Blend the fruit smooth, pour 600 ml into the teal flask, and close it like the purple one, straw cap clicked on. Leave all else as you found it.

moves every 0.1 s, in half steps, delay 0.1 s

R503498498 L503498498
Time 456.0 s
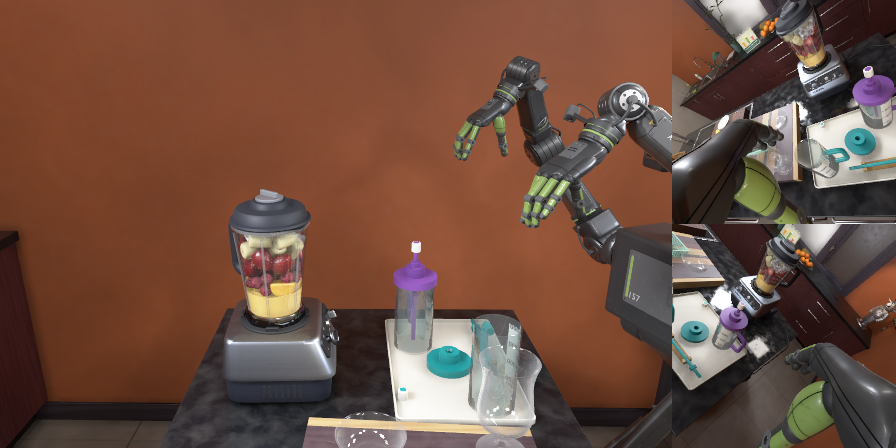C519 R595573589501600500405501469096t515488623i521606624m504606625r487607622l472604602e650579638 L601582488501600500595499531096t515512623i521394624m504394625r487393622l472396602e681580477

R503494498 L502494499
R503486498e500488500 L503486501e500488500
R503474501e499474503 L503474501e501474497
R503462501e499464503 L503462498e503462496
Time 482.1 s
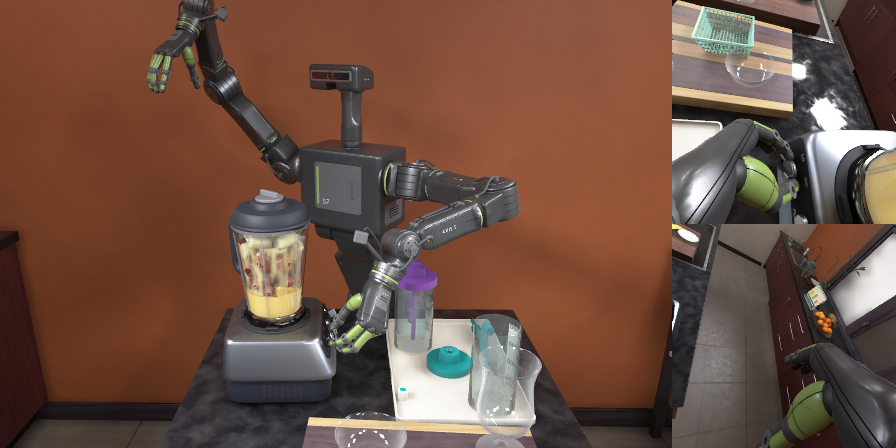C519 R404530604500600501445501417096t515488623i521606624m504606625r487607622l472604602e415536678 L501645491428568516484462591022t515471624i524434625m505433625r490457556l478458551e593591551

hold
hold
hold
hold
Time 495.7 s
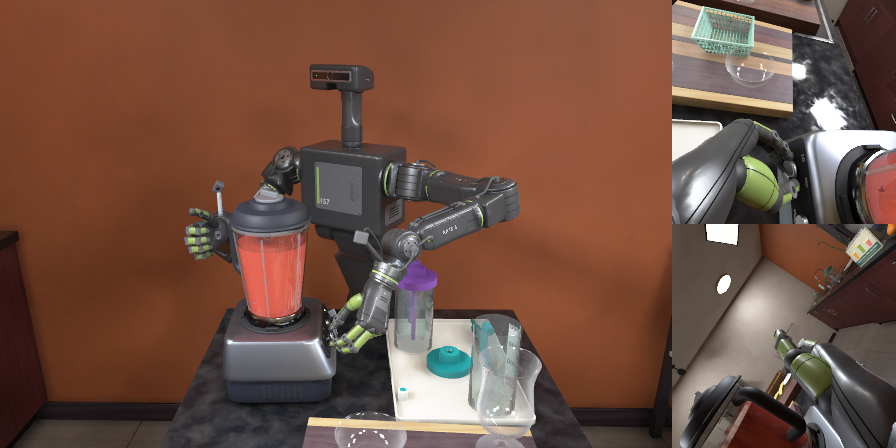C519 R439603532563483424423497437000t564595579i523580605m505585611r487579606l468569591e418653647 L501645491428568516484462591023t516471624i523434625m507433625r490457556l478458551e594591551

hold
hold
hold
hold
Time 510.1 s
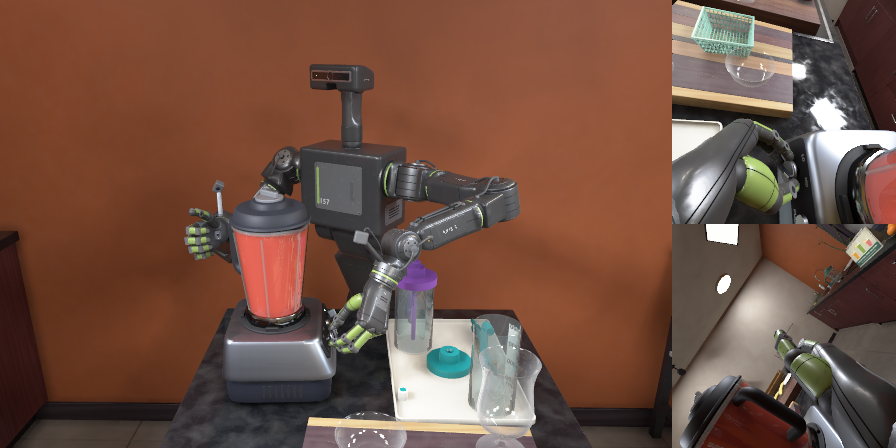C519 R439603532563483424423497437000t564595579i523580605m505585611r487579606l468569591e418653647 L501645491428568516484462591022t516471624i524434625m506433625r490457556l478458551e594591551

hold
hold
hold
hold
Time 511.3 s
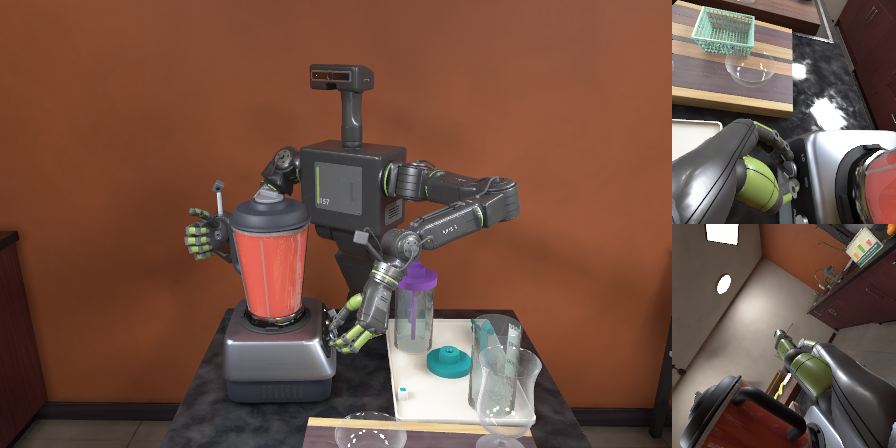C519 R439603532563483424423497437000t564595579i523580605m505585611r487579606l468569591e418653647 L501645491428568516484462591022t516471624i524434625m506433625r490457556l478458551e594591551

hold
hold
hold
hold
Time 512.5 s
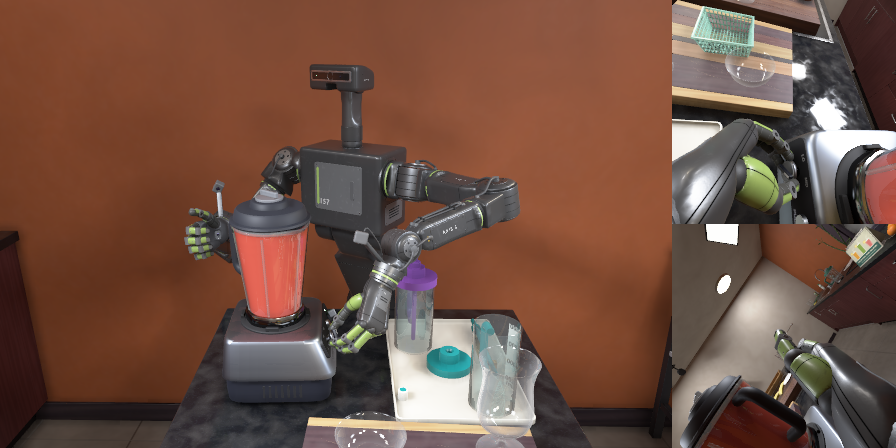C519 R439603532563483424423497437000t564595579i523580605m505585611r487579606l468569591e418653647 L501645491428568516484462591022t516471624i524434625m506433625r490457556l478458551e594591551

Lt505477492
hold
hold
hold
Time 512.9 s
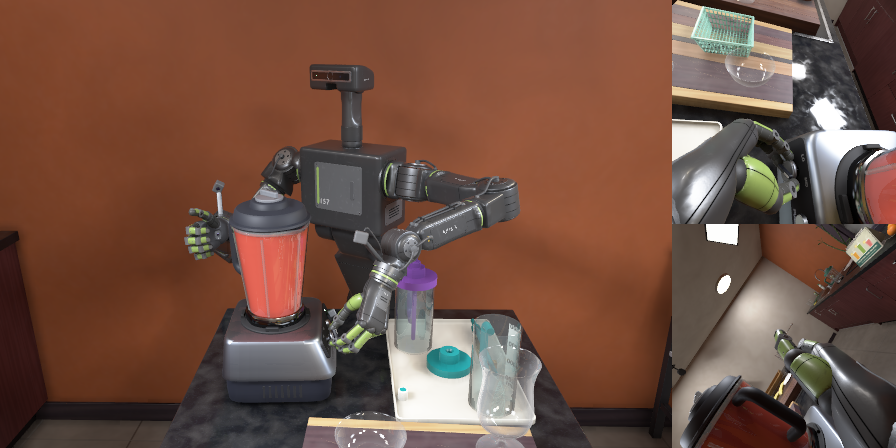C519 R439603532563483424423497437000t564595579i523580605m505585611r487579606l468569591e418653647 L501645491428568516484462591022t516470624i524434625m505433625r490457556l478458551e594591551

hold
Lt505479493
hold
hold
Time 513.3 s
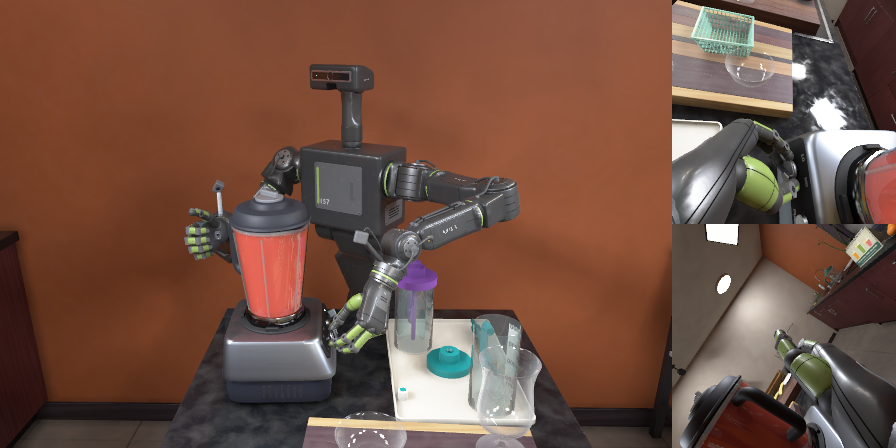C519 R439603532563483424423497437000t564595579i523580605m505585611r487579606l468569591e418653647 L501645491428568516484462591022t516471624i524434625m505433625r490457556l478458551e594591551

hold
hold
hold
hold
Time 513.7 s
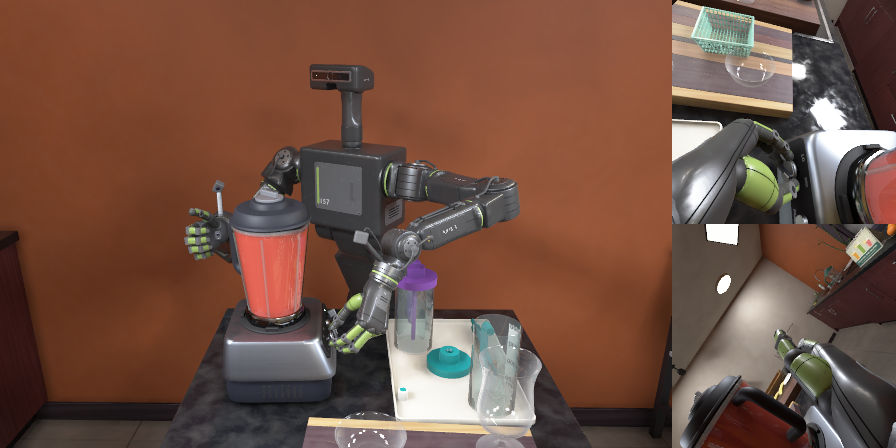C519 R439603532563483424423497437000t564595579i523580605m505585611r487579606l468569591e418653647 L501645491428568516484462591022t516471624i524434625m505433625r490457556l478458551e594591551

hold
hold
hold
hold
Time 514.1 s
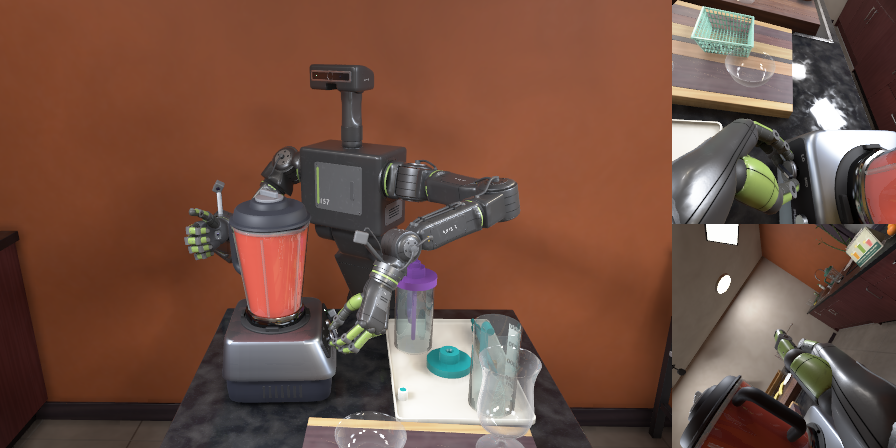C519 R439603532563483424423497437000t564595579i523580605m505585611r487579606l468569591e418653647 L501645491428568516484462591022t516471624i524434625m505433625r490457556l478458551e594591551

hold
hold
hold
hold
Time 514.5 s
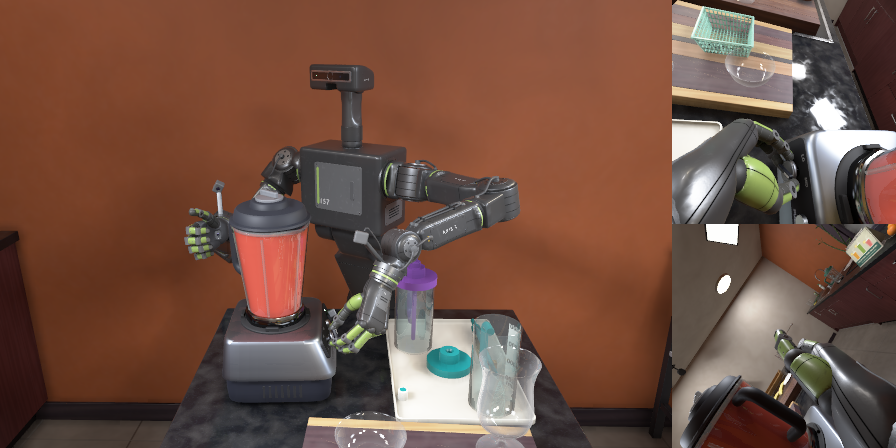C519 R439603532563483424423497437000t564595579i523580605m505585611r487579606l468569591e418653647 L501645491428568516484462591022t516471624i524434625m505433625r490457556l478458551e594591551

hold
hold
hold
hold
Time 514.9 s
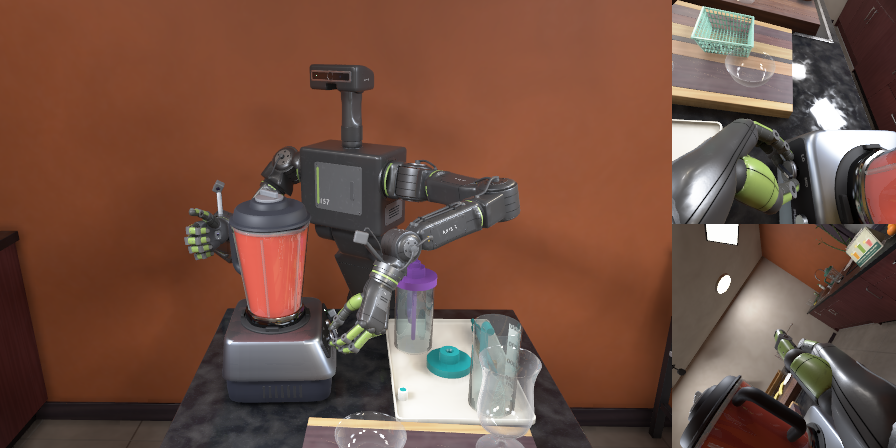C519 R439603532563483424423497437000t564595579i523580605m505585611r487579606l468569591e418653647 L501645491428568516484462591022t516471624i524434625m505433625r490457556l478458551e594591551

hold
hold
hold
hold
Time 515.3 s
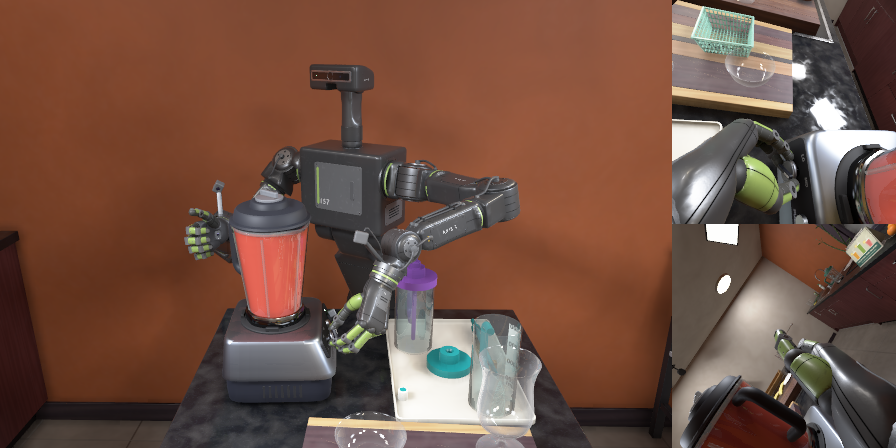C519 R439603532563483424423497437000t564595579i523580605m505585611r487579606l468569591e418653647 L501645491428568516484462591022t516471624i524434625m505433625r490457556l478458551e594591551

hold
hold
hold
hold
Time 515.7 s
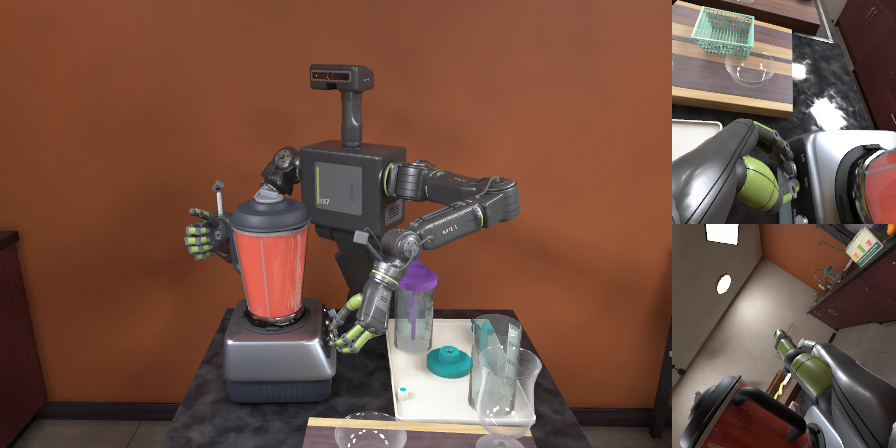C519 R439603532563483424423497437000t564595579i523580605m505585611r487579606l468569591e418653647 L501645491428568516484462591022t516471624i524434625m505433625r490457556l478458551e594591551

Lt504479493m501512495
hold
hold
hold
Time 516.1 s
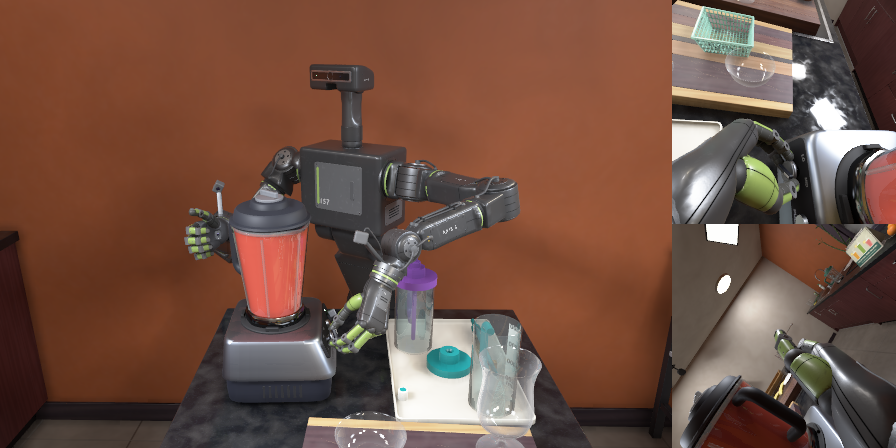C519 R439603532563483424423497437000t564595579i523580605m505585611r487579606l468569591e418653647 L501645491428568516484462591022t516471624i524434625m507433625r490457556l478458551e594591551

hold
hold
hold
hold
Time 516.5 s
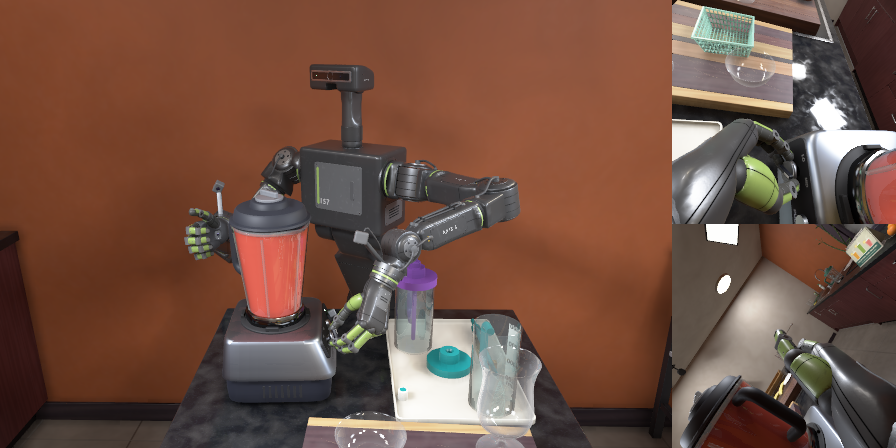C519 R439603532563483424423497437000t564595579i523580605m505585611r487579606l468569591e418653647 L501645491428568516484462591022t516471624i524434625m507433625r490457556l478458551e594591551

hold
hold
hold
hold
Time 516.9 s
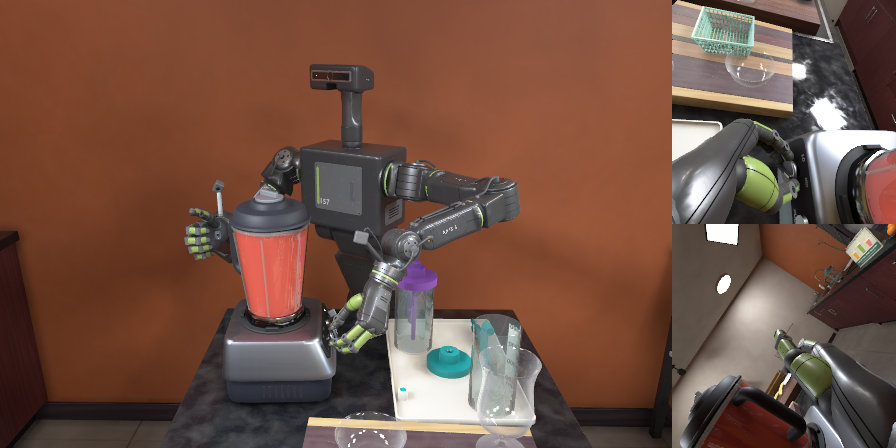C519 R439603532563483424423497437000t564595579i523580605m505585611r487579606l468569591e418653647 L501645491428568516484462591022t516471624i524434625m507433625r490457556l478458551e594591551

hold
R506496499500502500500
R513496490
R522494481500504500500
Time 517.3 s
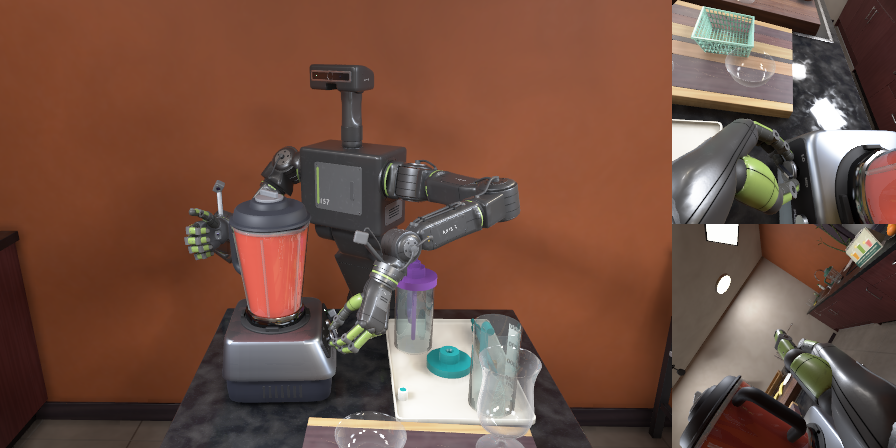C519 R440603532562483424422497437000t564595579i523580605m505585611r487579606l468569591e419653647 L501645491428568516484462591022t516471624i524434625m507433625r490457556l478458551e594591551

R528492473
R534490467
R537488463500502500500
R536488462
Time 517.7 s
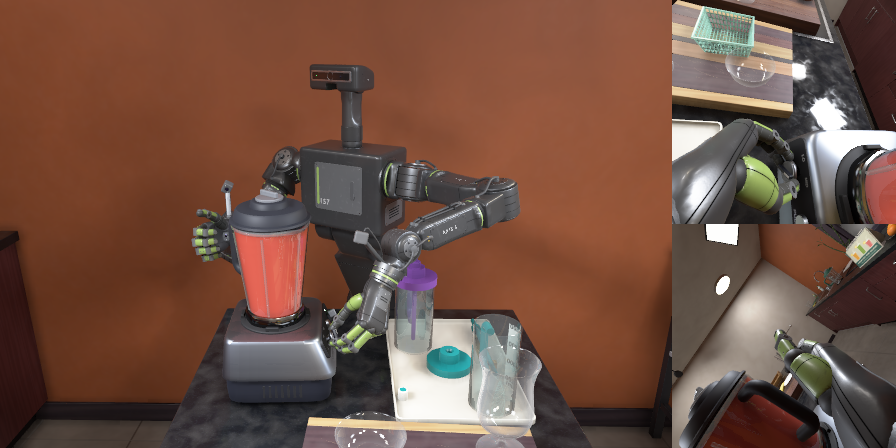C519 R446602525561483423421497438000t564595579i523580605m505585611r487579606l468569591e426654639 L501645491428568516484462591022t516471624i524434625m507433625r490457556l478458551e594591551

R533488465e529486461
R531490474e524486468
R529492482
R525494488
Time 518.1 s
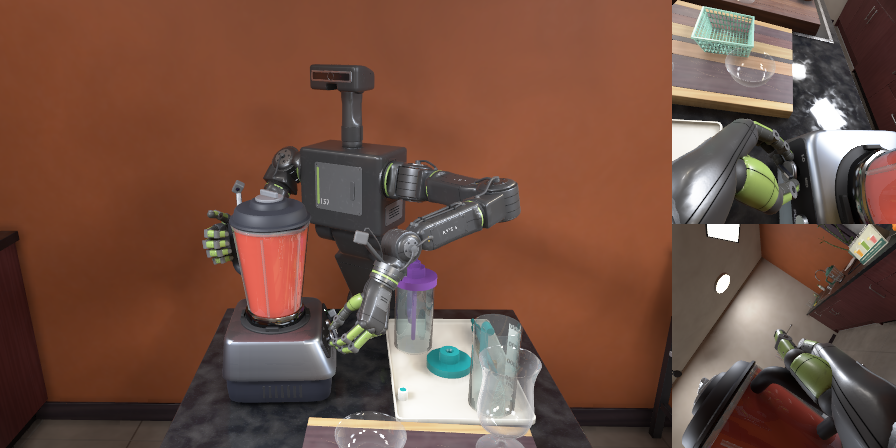C519 R453600517560483422421497439000t564595579i523580605m505585611r487579606l468569591e433652631 L501645491428568516484462591023t516471624i524434625m507433625r490457556l478458551e594591551

R520494495i500487493m500485492r501486492l501489493e511494487
R513496499e498492492
R507496501i499488492m500486492r501487492l501490493e496492493
R504498503i499490491m500489490r500490490l500501502e495492496
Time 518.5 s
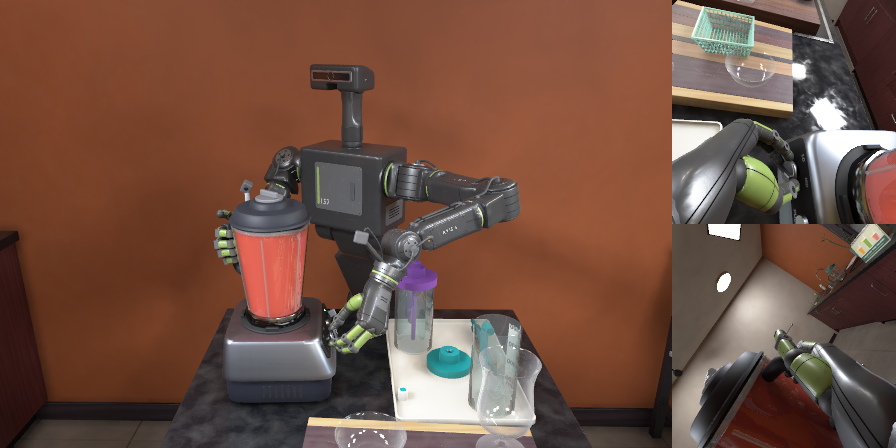C519 R458600514560483422421497439000t564595579i523570600m505572605r487567600l469560585e436651629 L501645491428568516484462591022t516471624i524434625m507433625r490457556l478458551e594591551

Ri500491490m500490490r500491490e494494497
Ri500493490m500492489r500492489
R504496503i500494490m501493489r500494489
Ri500494490m501493489r501494489
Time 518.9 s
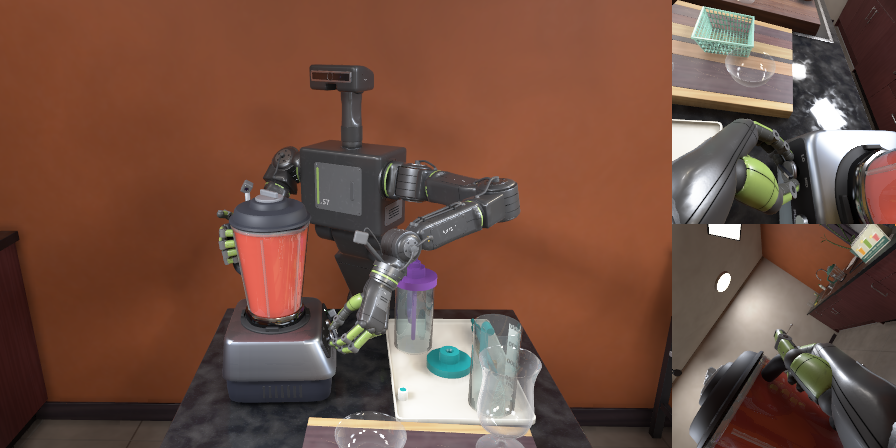C519 R458600514560484422421497439000t564595579i522558588m504560592r487555587l469561587e434650629 L501645491428568516484462591022t516471624i524434625m507433625r490457556l478458551e594591551

Ri500494489m500493488r500494489
Ri500499498m500494488r500494488
Rm500496492r500500501l500498498
Ri500500499m500501500r500501500
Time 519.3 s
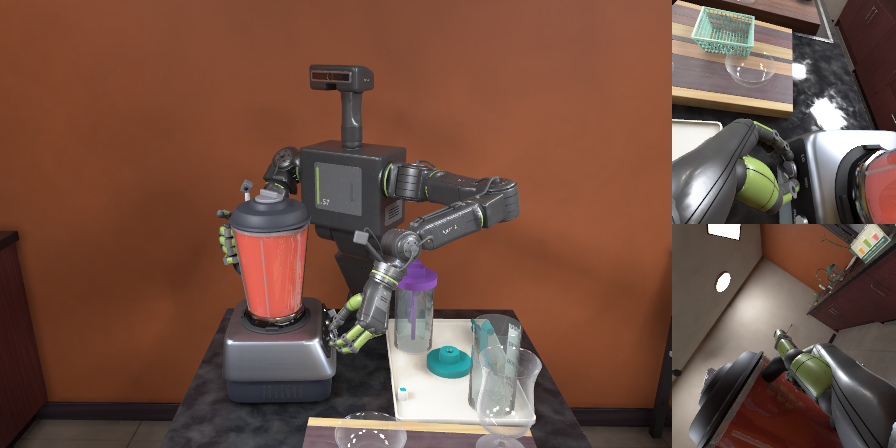C519 R458600514560484422421497439000t564595579i522552577m505551577r488548572l469561587e434650628 L501645491428568516484462591023t516471624i524434625m507433625r490457556l478458551e594591551

Ri500500499m500500499r500500499l501497498
Rr500500499l501497498
Ri500499498m500500498r500500499l501497498
Rm500500498r500500498l500497498
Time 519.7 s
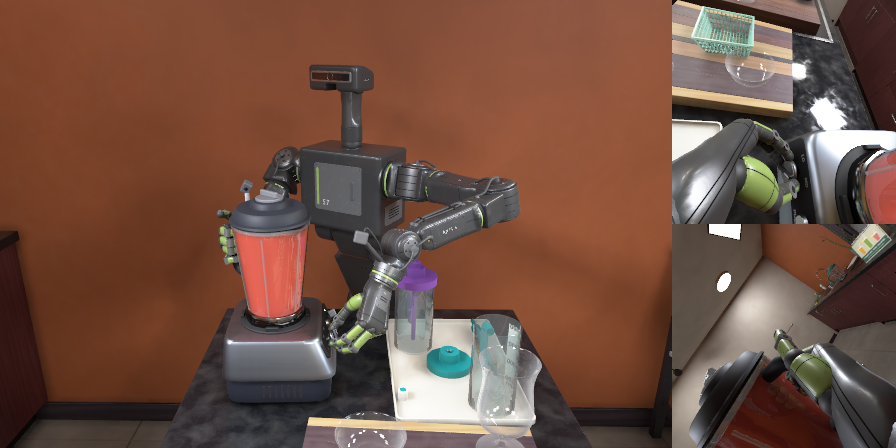C519 R458600514561484422421497439000t564595579i522552578m505549574r488548572l470558585e434650628 L501645491428568516484462591023t516471624i524434625m507433625r490457556l478458551e594591551

Rr500500498l500497498
Ri500499497m500500497r500500498l500498498
Rm500500497r500500498
hold
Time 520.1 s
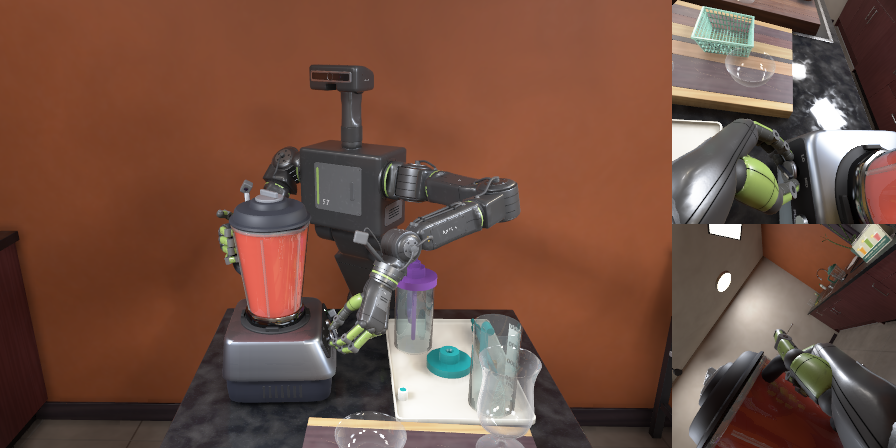C519 R458600514561484422421496439000t564595579i522552577m505549573r488548572l470555582e434649628 L501645491428568516484462591023t516471624i524434625m507433625r490457556l478458551e594591551

Ri500499497m500500497r500500498l500499499
hold
Rm500500497r500500498
Rm500500497l500499499
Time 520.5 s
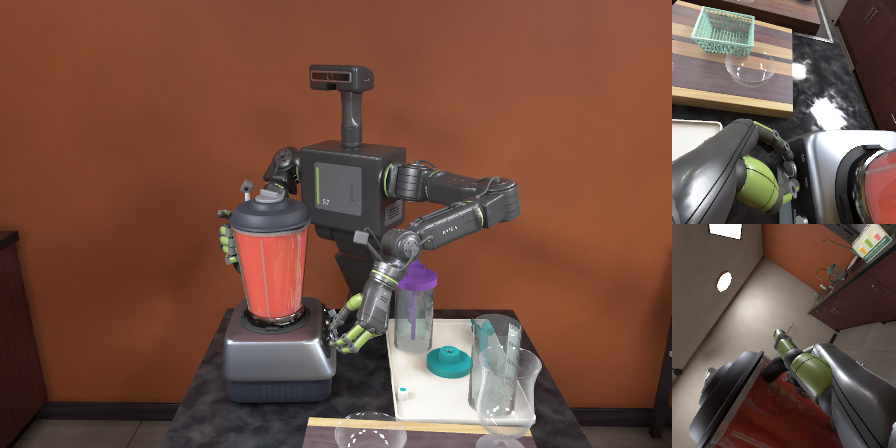C519 R458600514561484422421496439000t565595579i522551575m505548572r488548571l470555581e434650628 L501645491428568516484462591022t516471624i524434625m507433625r490457556l478458551e594591551

Ri500499497m500500497r500500498
Rm500500497
Rm500500497r500500498l500499499
hold
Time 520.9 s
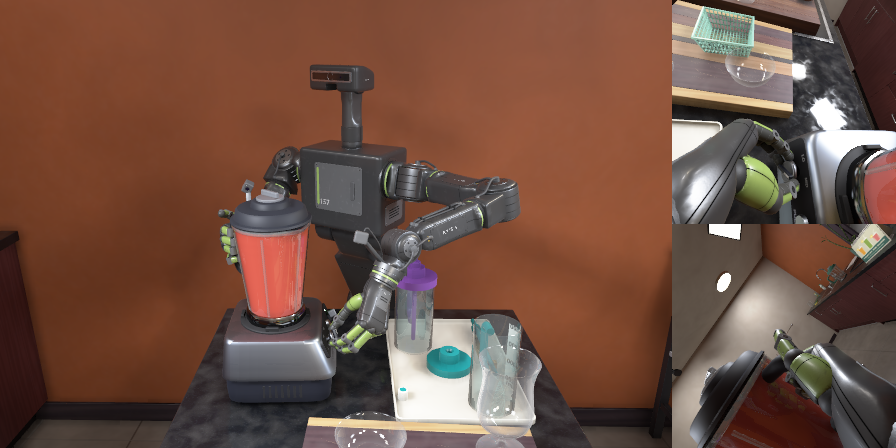C519 R459599514560484422421497439000t565595579i522550575m505547570r488547570l470554580e434650628 L501645491428568516484462591023t516471624i524434625m507433625r490457556l478458551e594591551

Ri500499497m500500497r500500498
Rl501499499
Rm500500497r500500498
hold
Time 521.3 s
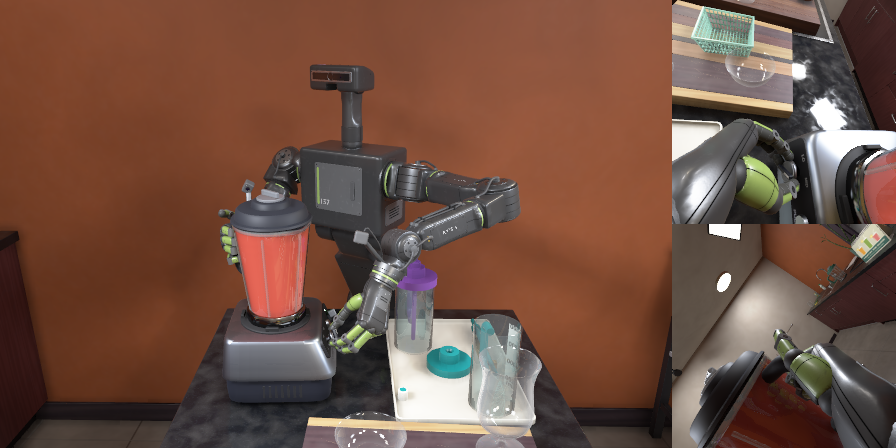C519 R459599514560484422421497439000t565595579i522549574m505546569r488547569l470554579e434650628 L501645491428568516484462591023t516471624i524434625m507433625r490457556l478458551e594591551

Rm500500497r500500498l500499499 Lt505478493i498511497m499513495
hold
Ri500499497m500500497r500500498l500499499
Rl500499499
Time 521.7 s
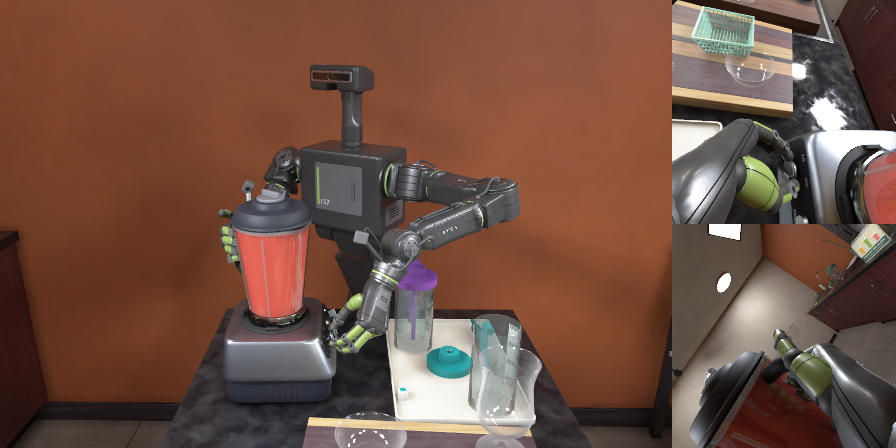C519 R459599514560483422421497439000t565595579i522548574m505545568r488546569l471553578e435650628 L501645491428568516484462591023t516471624i524434625m506433625r490457556l478458551e594591551

Rm500500497r500500498
Rl500499499
Rm500500497r500500498 Lt505480493m500512495
Ri500500497l500499499
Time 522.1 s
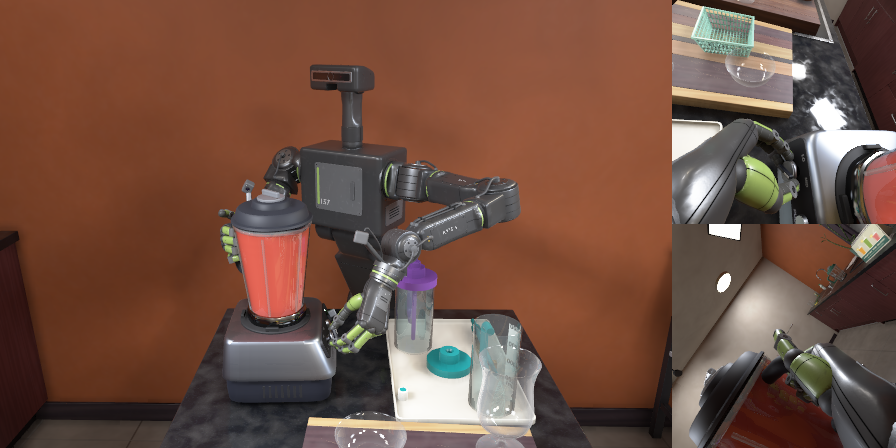C519 R459599514560483422421497439000t565595579i522547573m505544566r488545568l471552577e435650628 L501645491428568516484462591023t516471624i524434625m506433625r490457556l478458551e594591551

Rm500500497r500500498l500499499 L499496503503496501500
L499498503513490502500
Ri500500497r500500497l500499499 L499498503528482505500
Rm500500497 L501500502547472510500t505478493
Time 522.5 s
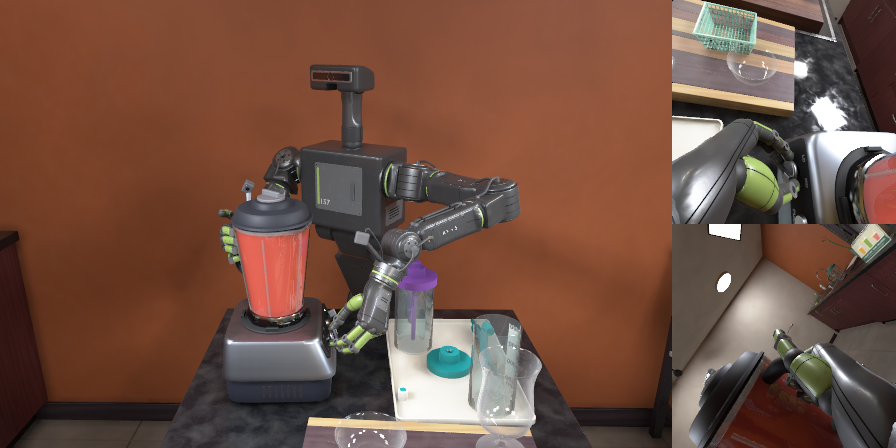C519 R459599514560483422421497439000t565595579i522547572m505544565r488545568l470551576e435650628 L501645491427566517482458589023t516471624i524434625m507433625r490457556l478458551e593591551

Rl500499499 L503500501560462513500
Ri500500497 L501502502566456511500e469500485
Rr500500497l500499499 L502502503568454510500
Rm500500497 L502502503569452509500
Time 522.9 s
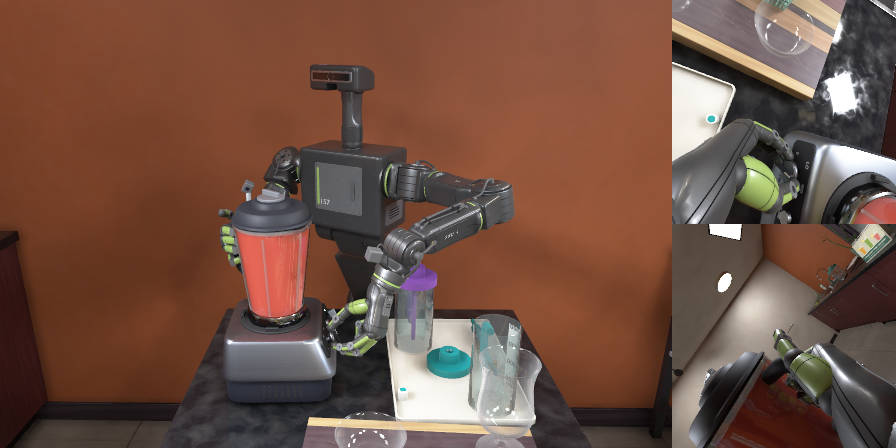C519 R459599514560483422421496439000t565595579i522546572m505543564r488544567l470550575e434650628 L501645491417552521468425558023t516471624i524434625m507433625r490457556l478458551e589592549

Ri501500497 L501500506570450507500
Rl501500499 L501500506568450503500t504479493
Ri500500497m500501497r500500497 L499498507569452500500e460500486
Rl500499499 L499498507569452496500
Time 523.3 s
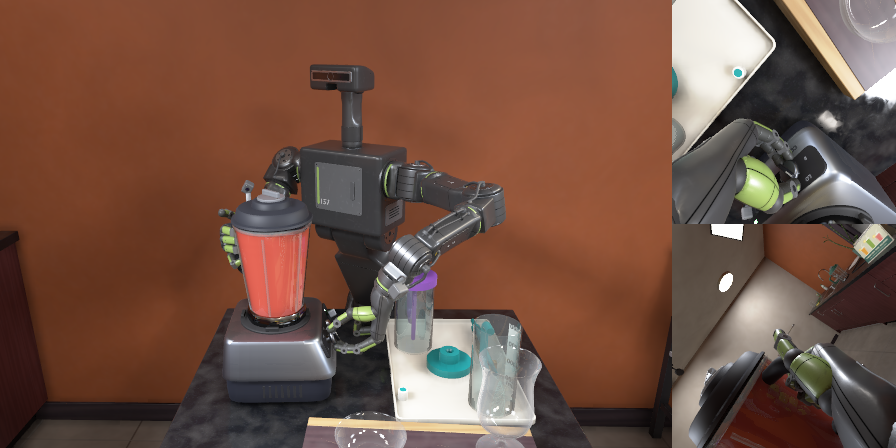C519 R459599514561483422421496439000t565595579i522546571m505542563r488543566l470550575e434650628 L501645491408538512462407500022t517471624i524433625m507433624r490457556l478458551e584593546

R497500506502500499500i500500497l500499499 L498496505568452494500t502481494m499511496
L498496505562456493500
Ri500500497r500500498l500499499 L498496505552464494500
L498496505538476495500i498511497
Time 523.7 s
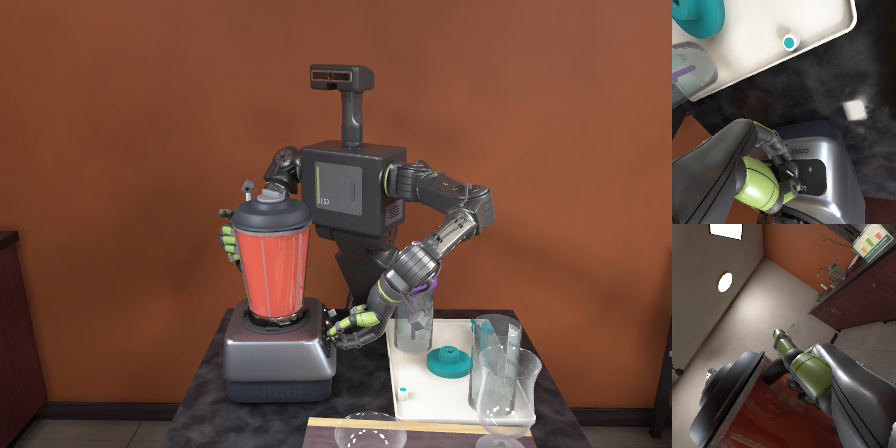C519 R459599514561483422421496439000t566594579i522545570m505542562r488542565l471549574e434650628 L501645491408538498469422445022t518470624i523434625m506433624r490457556l478458551e576594544

Ri500500497l500499499 L498496505523486496500t501491497i499505498m500505498
Rm500501497r500500498 Lt499500500i501500500m501500500
Rl500499499 Lt500502500i500498500m500498500
Ri500500497r500500497 Lt500504500i500496500m500496500
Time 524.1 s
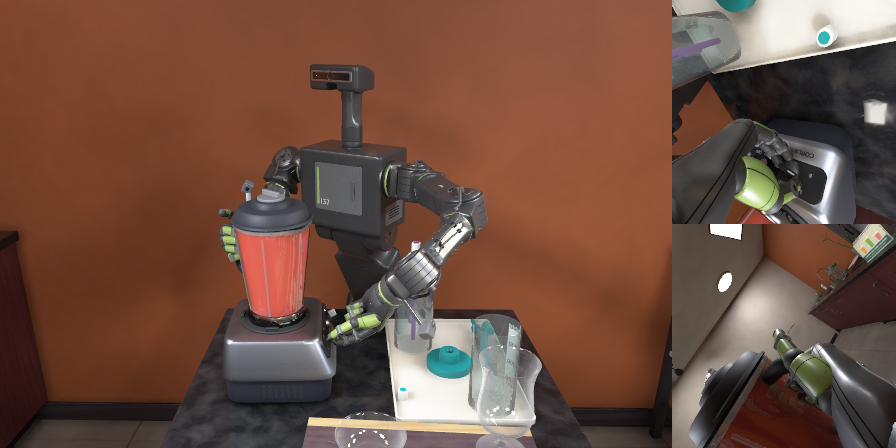C519 R459599514561483422421496439000t566594579i522545570m505542562r488542564l471548573e434650628 L501645491409542494475435428023t518471624i524433625m506433624r490457556l478458551e573595543

Rm500501497l500499499 L497498504t499511500i499491500m500491500r500501502l500501501
Lt498511500i500491500m500490501r500503503l501503503
Lt498507500i500495500m500496501r500502506l501502505
R498500508i500500497m500501497r500500498l500499499 Lr500501504
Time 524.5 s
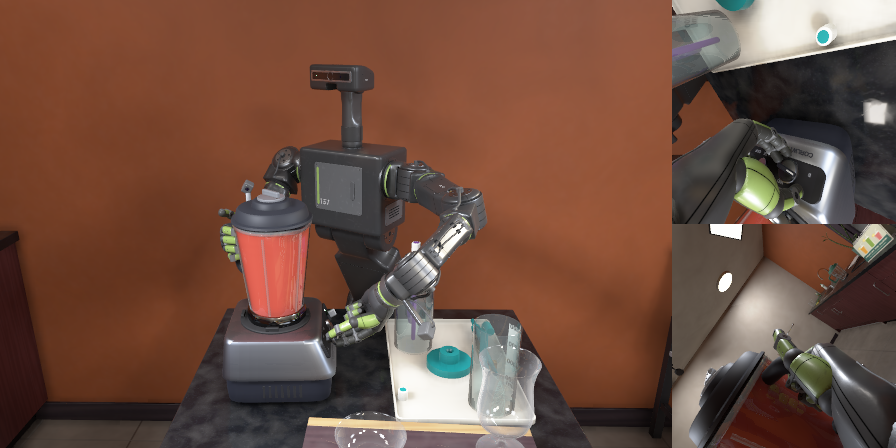C519 R459599514561483422421496439000t566594579i522544569m505542561r488541563l471548572e434649628 L501645491409542494475435428041t517480624i523424625m506424625r490459558l478460552e572595543

Li500501500r500500503l500500502
Lr500500502l500500502
Rm500501497r500500498l500500499 L501496506489506501500t499497500i500501500m500501500r500500504l500500504
L500498504471518505500t500492499i500503499m500503499r500500502l501500502
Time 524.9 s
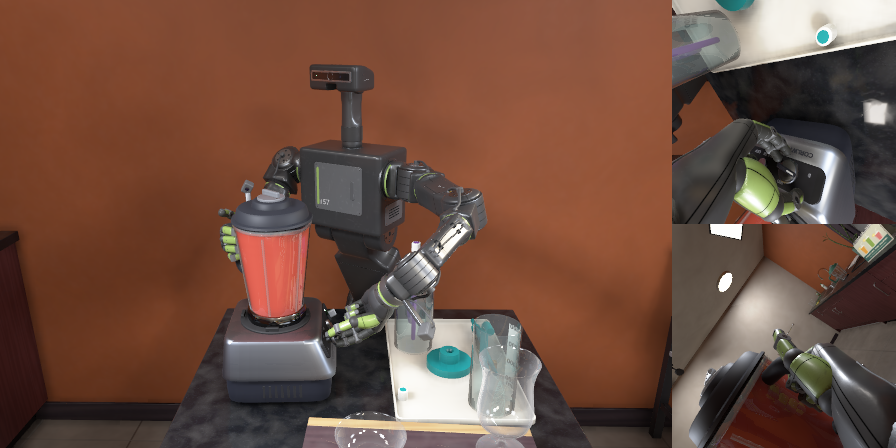C519 R459599514561483422421496439000t566594579i522544569m505541561r488541562l471547571e434649628 L501645491409542494475435428044t516483624i523424625m506424625r490460562l478461556e573595543

L502498503448534506500t499496500i500505500m500504500r500500502l501500502
Rm500501497r500501498l500500499 L501498502426550507500t500493499m500504499l501500500e533490509
Ri500500497 L500496500426552507500t500500501m500502501r500500501l500500501
L498496501440542504500t500493499i500503499m500504499r500500499l500500499
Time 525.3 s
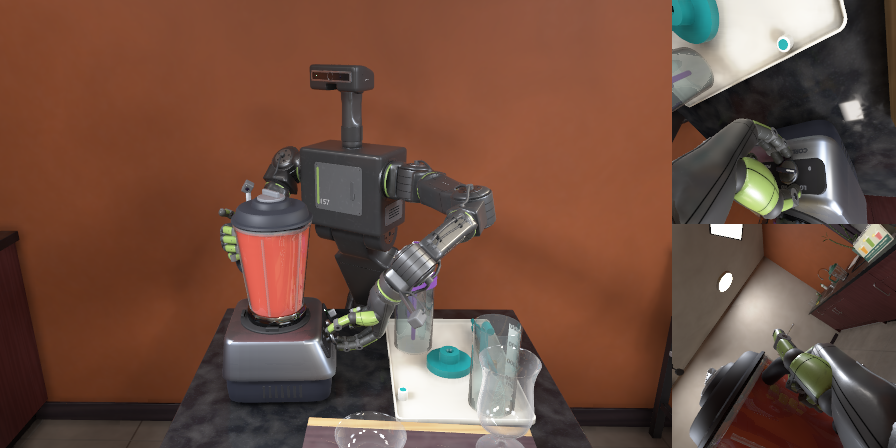C519 R459599514561483422421496439000t566594579i522544569m505541560r488541562l471547571e434650628 L501645491407537502465414464034t515477624i523428625m506428625r490460565l479461559e579593545

L499496503462528501500t500499501i500505500m500503501r500500501l500500501
L500496504484512500500t500498500m500504500
Lt500504501i500503501m500504501r500500501l500500501
L497496504t500497499i500502499m500502499
